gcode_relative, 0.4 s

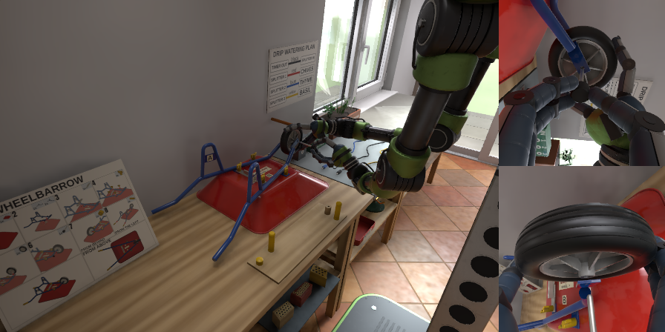R 629 -94 182, 75 48 -45, -4 -65 -76, 126, tips 0 -69 145, 12 76 145, -12 75 146. L 515 -89 177, 100 -5 -2, 2 0 100, 11, tips 0 15 144, 12 -12 146, -12 -14 146. Base. Camera -59 967 730, 58 -66 -48, -75 -66 1

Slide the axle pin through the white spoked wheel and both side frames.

T1 G91 G1 X0.0 Y0.0 Z0.0 A0.0 B0.0 C0.0 S112.6
T2 G91 G1 X6.9 Y0.0 Z0.9 A0.0 B0.0 C0.0 S0.3
